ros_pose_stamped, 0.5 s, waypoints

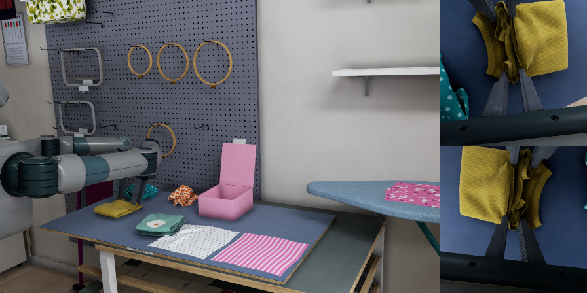R 686 -57 46, -37 11 -92, 93 -2 -37, 20. L 690 56 46, -37 -9 -92, -93 6 37, 20. Base. Camera -734 -1326 657, 85 49 -20, 49 -87 -4
right_pose: {position: {x: 0.6859, y: -0.0571, z: 0.0460}, orientation: {x: -0.707, y: -0.680, z: 0.097, w: 0.170}}
right_gripper: {position: 0.0200}
left_pose: {position: {x: 0.6903, y: 0.0559, z: 0.0456}, orientation: {x: 0.678, y: -0.709, z: -0.099, w: 0.168}}
left_gripper: {position: 0.0204}
base: {forward: 0.0000, left: 0.0000, turn_left: 0.000}

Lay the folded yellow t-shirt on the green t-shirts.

right_pose: {position: {x: 0.7024, y: -0.0573, z: 0.0506}, orientation: {x: -0.706, y: -0.680, z: 0.096, w: 0.170}}
left_pose: {position: {x: 0.7075, y: 0.0548, z: 0.0506}, orientation: {x: 0.678, y: -0.709, z: -0.097, w: 0.168}}
